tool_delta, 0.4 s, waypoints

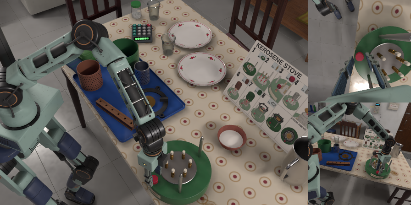R -22 1099 581, 1 100 -1, 55 0 84, 44. Base. Camera 1958, -1 76 65, 100 2 0

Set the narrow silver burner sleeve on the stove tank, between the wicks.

R503504398499501486500 B500500500
